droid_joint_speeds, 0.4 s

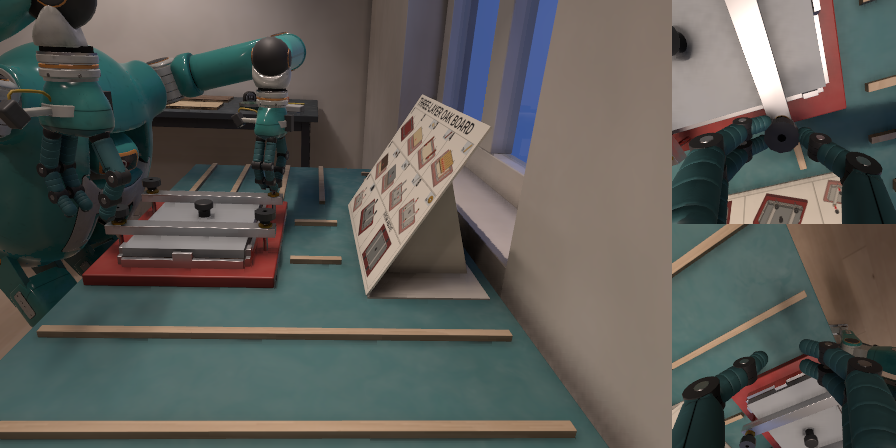R joints 102 96 -53 103 105 -104 -141, 469 -378 983, 0 -1 -100, -100 5 0, 32, tips 0 -25 145, 12 24 146, -12 24 146. L joints 128 46 -82 92 -76 88 166, 509 27 918, 1 0 -100, -5 100 0, 26, tips 0 22 145, 12 -21 146, -12 -22 147. Torso joints 368. Base. Camera 927 -777 1178, -31 88 -36, 94 34 4

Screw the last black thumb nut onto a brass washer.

[0.00, 0.00, 0.00, 0.00, 0.00, 0.00, 0.00, 0.75, 0.000, 0.000, 0.000, 0.000, 0.000, 0.000, 0.000, 0.000, 0.000, -0.02, 0.00, -0.01, 0.01, -0.01, -0.02, 0.01, 0.92, 0.000, -0.016, -0.011, 0.000, 0.015, -0.005, 0.000, 0.015, -0.008, 0.000, 0.000, 0.000, 0.000]
